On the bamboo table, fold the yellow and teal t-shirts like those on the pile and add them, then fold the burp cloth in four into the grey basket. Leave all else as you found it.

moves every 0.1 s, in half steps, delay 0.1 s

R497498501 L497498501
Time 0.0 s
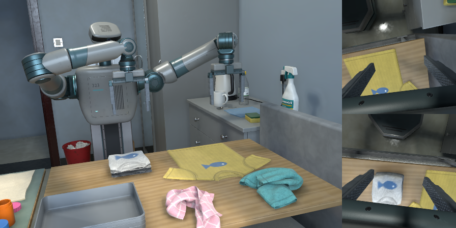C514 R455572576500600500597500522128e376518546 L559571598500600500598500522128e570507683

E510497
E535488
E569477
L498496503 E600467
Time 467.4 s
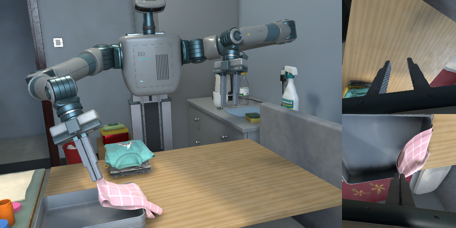C514 R449587445537586465593468519002e380533543 L554565556491595470575487435043e629497626

R458532492501504490500
R458530492
R458530493503502492500
R463524495503502492500
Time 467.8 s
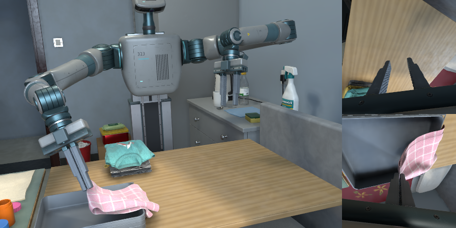C514 R441593443541584464591463516002e378536545 L554565556491595470575487435043e629497626

R471520498
R481512500
hold
hold
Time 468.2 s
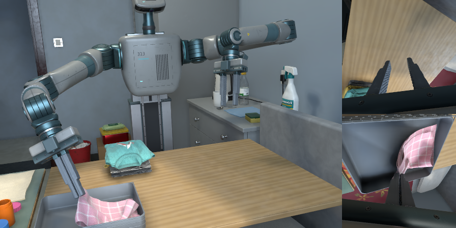C514 R436597442543583465590460515002e377539545 L554565556491595470575487435043e629497626

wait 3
R501498503
R503496503
hold
hold
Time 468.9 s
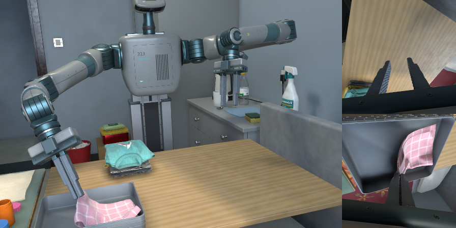C514 R436597441543583465590460515002e377539545 L554565556491595470575487435043e629497626

hold
hold
R495500502
R489504500501500498500
R481512500503498499500
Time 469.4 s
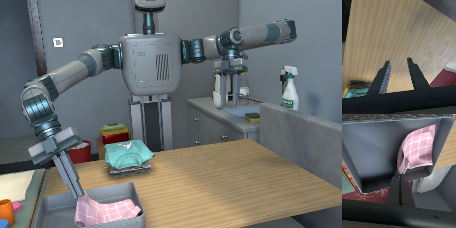C514 R436597441543583465590460515002e377539545 L554565556491595470575487435043e629497626

R475516499
R473522499502496501500
R470524500502496501500
R470524500502496501500
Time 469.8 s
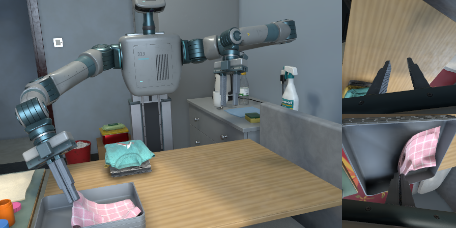C514 R432600441544584467590459516002e378540545 L554565556491595470575487435043e629497626

R470524500502496501500
R472524501502496501500
R472526501502494501500
R473526503503494499500
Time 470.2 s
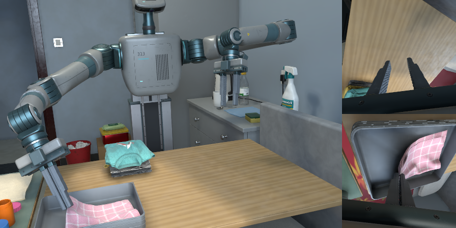C514 R428604440544584469590459517002e379541545 L554565556491595470575487435043e629497626

R475528504504494499500
R475528504
R478528503503494499500
R482524502
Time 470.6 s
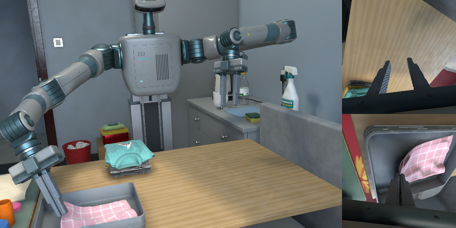C514 R424609440546584472589458519002e383542544 L554565556491595470575487435043e629497626

R484520503502496501500
hold
hold
hold
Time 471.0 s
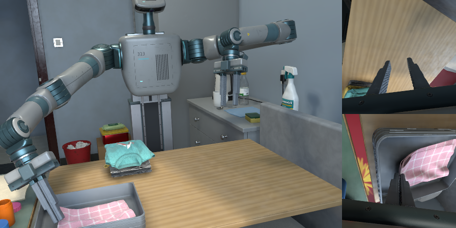C514 R421613440546585474588458521002e389542542 L554565556491595470575487435043e629497626

hold
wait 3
R501496509
hold
hold
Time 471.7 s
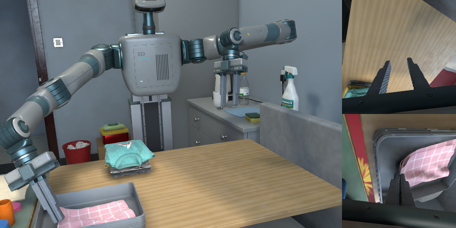C514 R421613440546585474589458521002e389542542 L554565556491595470575487435043e629497626

hold
R500496506501500498500
hold
hold
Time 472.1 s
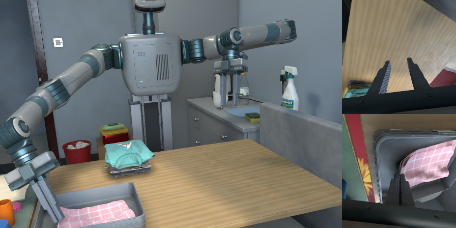C514 R421613440546585474588458521002e388542543 L554565556491595470575487435043e629497626

hold
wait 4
R494496504497500501512
R490496503495500502516
R486494504494500504500
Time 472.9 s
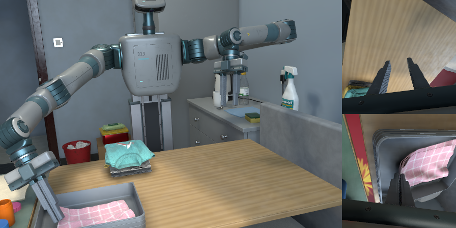C514 R421613440546585474588458521013e389542542 L554565556491595470575487435043e629497626

R485490505494500504500
R485486505496500505500
R487486506498500506503
R490484505498500506500
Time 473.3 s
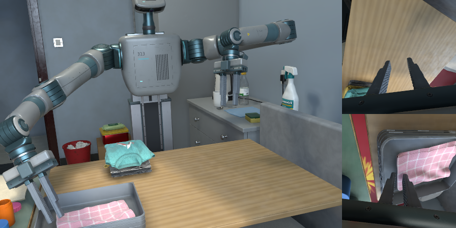C514 R419612440544585472589461522018e384543544 L554565556491595470575487435043e629497626

R494482506498500506500
R495482507
R495482507499500504503
R495482507499500504500e492486499
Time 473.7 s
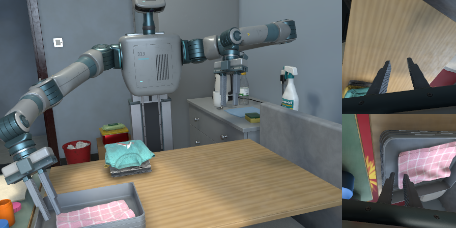C514 R418610441542586471590464522021e380542545 L554565556491595470575487435043e629497626

R497482508499500504500
hold
R498490506
hold
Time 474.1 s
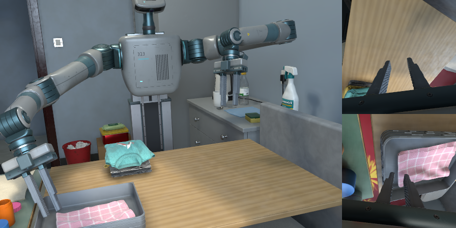C514 R417608441540587470591466522024e377540546 L554565556491595471575487435043e629497626

hold
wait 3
R501498503
R502498501
hold
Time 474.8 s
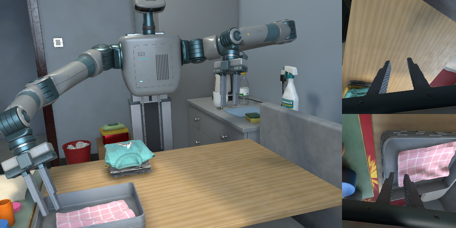C514 R417607441540587470591466523024e377540546 L554565556491595470575487435043e629497626

hold
R499496502
hold
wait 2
R502484507501500504504
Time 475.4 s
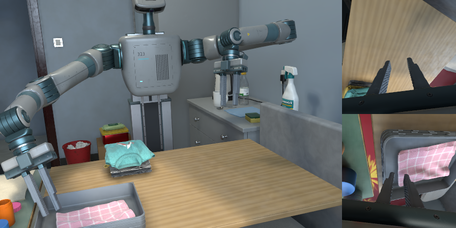C514 R417607441540587470591466523024e378540545 L554565556491595470575487435043e629497626

R503468510501498509512
R507444515501496515500
R512428521502496520509
R519416524503496522500
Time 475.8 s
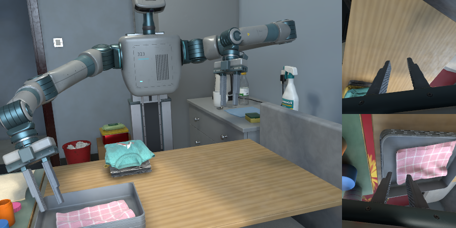C514 R418602442536589471593470523045e377538545 L554565556491595471575487435043e629497626

R524414528505496523510
R530416530506496524500
R536418530507496522510
R544422531507496522500
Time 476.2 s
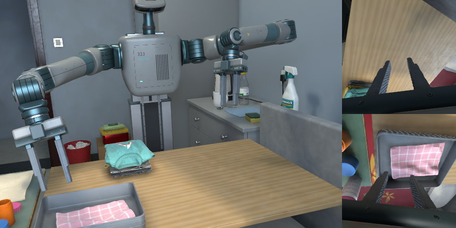C514 R421591445526593473595480525055e375530544 L554565556491595470575487435043e629497626

R546426531508496520505e541446481
R545438529507496517500
R536452524506498513500
R522470516504498508500
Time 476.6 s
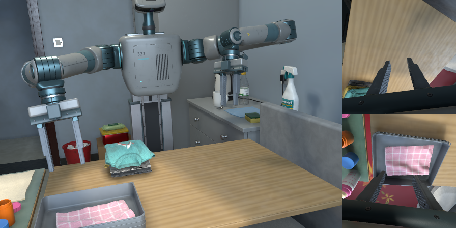C514 R429578450515596477596491527070e379522542 L554565556491595470575487435043e629497626

hold
hold
hold
R497498508500492500500
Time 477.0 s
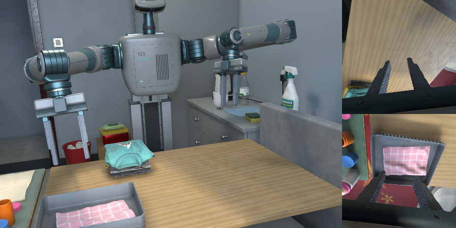C514 R431576451513597479596493527070e382519541 L554565556491595470575487435043e629497626

R495496513498484499504
R490496522497472497500
R487496529495462496503
R483496534495456496500
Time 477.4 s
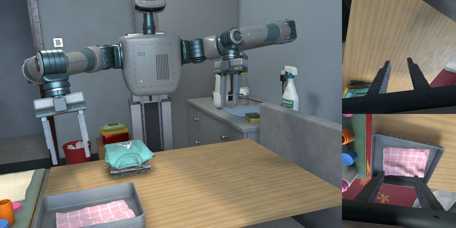C514 R430576453516597479593493536077e380519542 L554565556491595470575487435043e629497626

R485496537496452494500
R484496539496450494500
R486498540496450494505
R487498538495450496500
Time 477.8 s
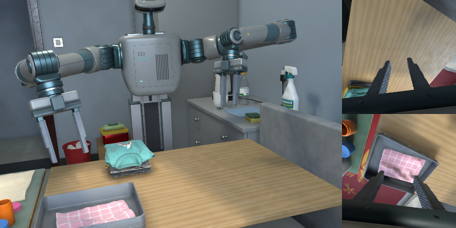C514 R427575459523596482580492559082e372521545 L554565556491595470575487435043e629497626

R487496538495452496503
R487496538496452494500
R488496540496452494503e477504511
R488498540496450494500e479504512
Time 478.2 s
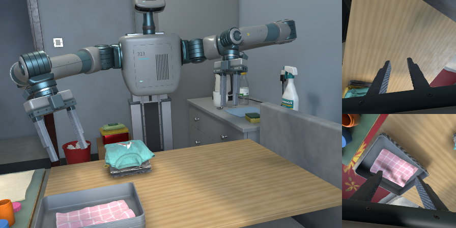C514 R425575464530594486561492579088e366523548 L554565556491595470575487435043e629497626

R490498539496450494500e484504509
R490498539496452494500
R490498539496452494505
R490498539497452490500
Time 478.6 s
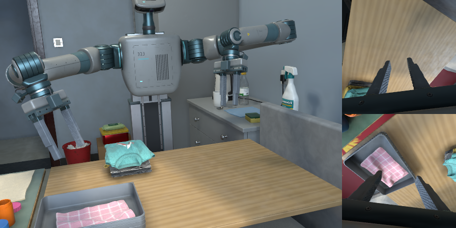C514 R424575470536593493538493592093e362524550 L554565556491595471575487435043e629497626

R490500539498454487503
R492504540500454483500
R492506540500454483500
R492506540500454481500
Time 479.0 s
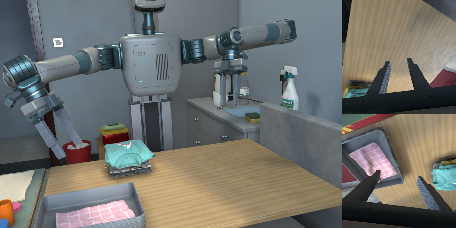C514 R422576476543590502512492599096e359526552 L554565556491595470575487435043e629497626

R492510542500454481505
R493512542500454481500
R493514542500454483500
R494516540502454484500
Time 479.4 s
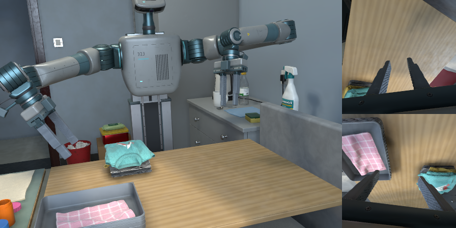C514 R421577481549586512489492599101e359529553 L554565556491595470575487435043e629497626

R494516540502454484505e524512487
R496518541502454482500e526510486
R493520542500454481503e526516486
R495520543500454481500e531520485
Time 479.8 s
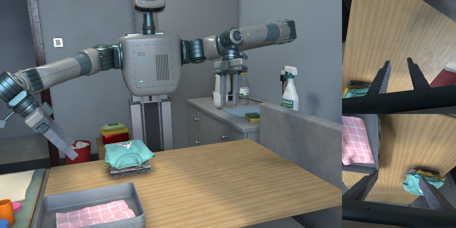C514 R420581488552580528461494592109e361532552 L554565556491595471575487435043e629497626

R496522541500454483500e533516484
R498518535501462485500e533514484
R498514529501470490500
R499508521500480494500
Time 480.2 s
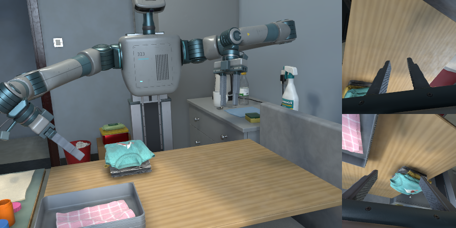C514 R419584493552576539442498581109e364534550 L554565556491595470575487435043e629497626

hold
hold
hold
hold
hold
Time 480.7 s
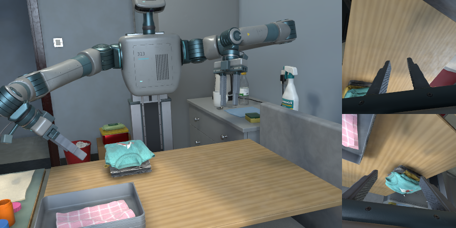C514 R419585496550574544435500576109e366535550 L554565556491595470575487435043e629497626

hold
R495486507499504504500
R489472513495510509500
R478450520491518518500
R472434526487522525500
R467424528486526529500
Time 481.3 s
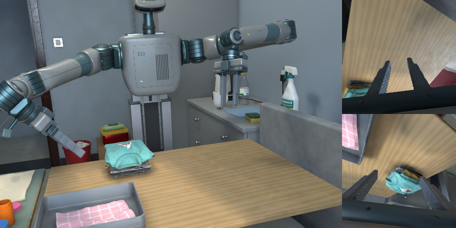C514 R418582497549577540438499578109e361534552 L554565555491595471575487435043e629497626

R466420530486528529500
R467420528486528529500
R466420530486528529500
R466420530485528531500e460450528
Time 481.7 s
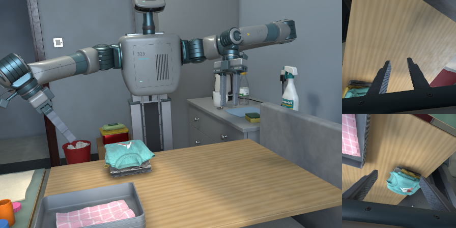C514 R413572501542586528449497586109e349527559 L554565556491595470575487435043e629497626

R466420530485526529500e469450523
R472432526489524526500e476456519
R476446521491518520500
R486466514495512513500
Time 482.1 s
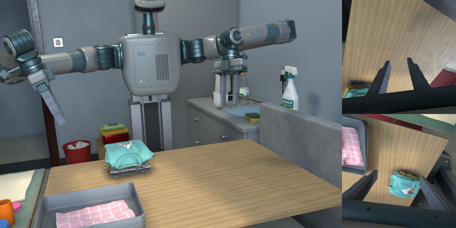C514 R407558505529595514465497594109e342519564 L554565556491595471575487435043e629497626

hold
R499490504499502502500
hold
hold
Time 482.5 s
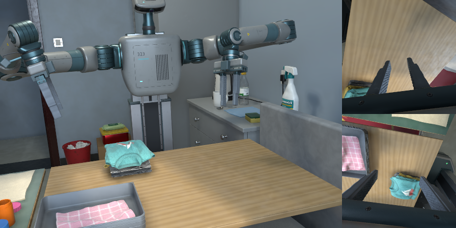C514 R405554507524597510470498595109e341516565 L554565556491595471575487435043e629497626

hold
hold
hold
hold
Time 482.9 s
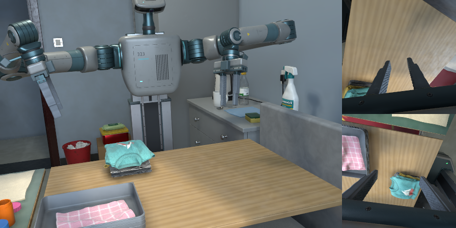C514 R405554507524597510470498595109e341516565 L554565556491595470575487435043e629497626

hold
hold
hold
hold
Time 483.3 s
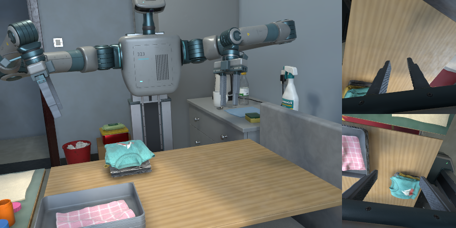C514 R405554507524597510470498595109e341516565 L554565556491595470575487435043e629497626

done
